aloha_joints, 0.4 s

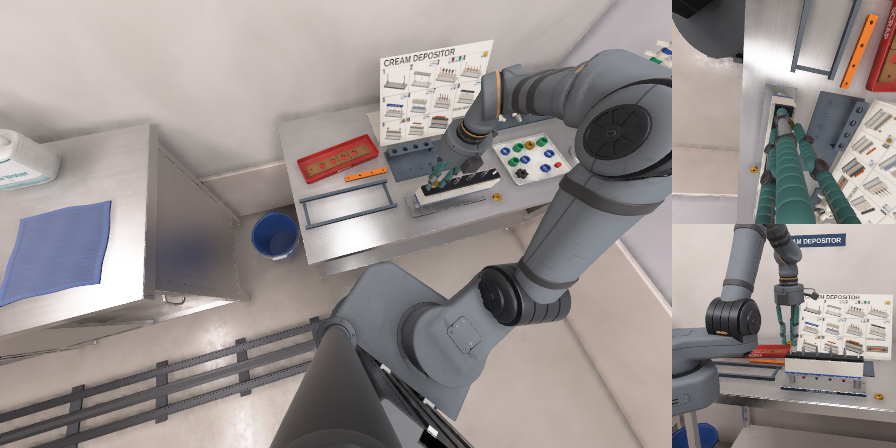R joints 20 -61 22 108 -16 60 -169, 463 173 173, 0 -1 -100, -25 97 0, 28. Torso joints 738. Base. Camera -15 202 765, 29 21 -93, 59 -81 0
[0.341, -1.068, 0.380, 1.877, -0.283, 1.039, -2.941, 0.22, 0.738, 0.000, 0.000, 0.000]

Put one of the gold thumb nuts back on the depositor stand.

[0.359, -1.088, 0.434, 1.917, -0.246, 0.922, -2.903, 0.12, 0.738, 0.000, 0.000, 0.000]
